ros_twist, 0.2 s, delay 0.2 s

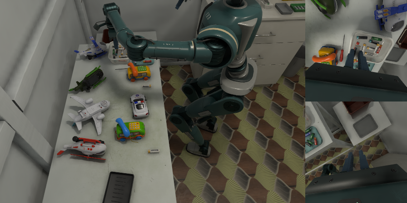R 370 -307 927, 43 8 -90, 17 -99 -1, 18. L 571 147 876, 0 0 -100, 45 -89 0, 13. Base. Camera 7 968 1614, 24 -57 -79, -92 -39 0

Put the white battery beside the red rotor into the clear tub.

right_twist: {linear: {x: 0.000, y: 0.000, z: 0.000}, angular: {x: 0.00, y: 0.00, z: 0.00}}
right_gripper: {position: 0.019}
left_twist: {linear: {x: 0.041, y: -0.080, z: -0.100}, angular: {x: 0.00, y: 0.00, z: 0.00}}
left_gripper: {position: 0.009}
cmd_vel: {linear: {x: 0.000, y: 0.000}, angular: {z: 0.00}}
